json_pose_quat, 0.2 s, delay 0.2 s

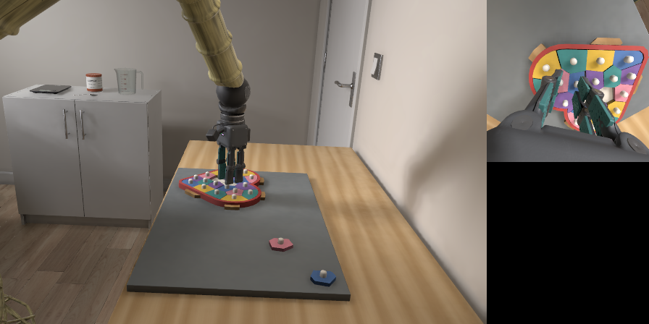R 749 -252 882, 0 0 -100, 3 100 0, 30. Base. Camera 164 -1203 1310, 52 79 -33, 84 -54 4
{"arm": {"position": [0.749, -0.252, 0.882], "rotation": [0.001, 0.017, 1.000, 0.002], "gripper": 0.030}, "base": [0.000, 0.000, 0.000]}

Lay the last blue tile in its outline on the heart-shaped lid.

{"arm": {"position": [0.741, -0.374, 0.884], "rotation": [-0.001, 0.052, 0.999, 0.001]}}
